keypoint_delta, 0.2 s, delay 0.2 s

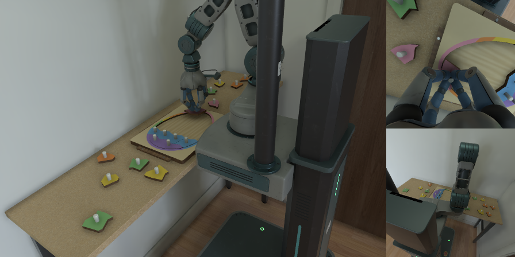R -38 601 1153, 0 100 0, -86 0 -51, 9, tips 0 -13 157, 14 0 157, 0 15 157, -14 0 157. Base. Camera 1454, -4 52 85, 100 8 0

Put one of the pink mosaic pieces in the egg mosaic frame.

R501508499492500496506500506t500507497i489500494m500490495r511500494 B500500500
